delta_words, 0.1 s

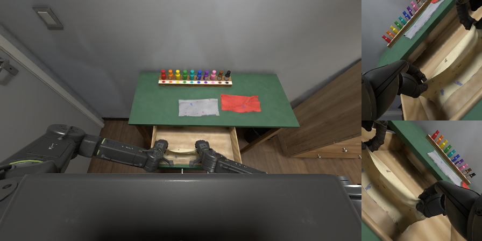R 98 723 198, 0 100 0, -13 0 99, 0, tips 14 38 102, 20 48 105, 5 45 104, -9 36 47, -18 35 43. L -89 723 200, 0 100 0, -16 0 -99, 0, tips 15 -36 102, 20 -48 105, 5 -47 104, -8 -36 47, -18 -35 43. Base. Head 0 62. Camera 1493, 0 88 47, 100 0 0

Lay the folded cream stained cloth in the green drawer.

R right 1 down 13 away 18t500510496i498491497m500494497r500500500l501499501 L down 13 away 18 tipaway 0t500490496i498507497m500505498r500501501l501501501 B500500500 E500500
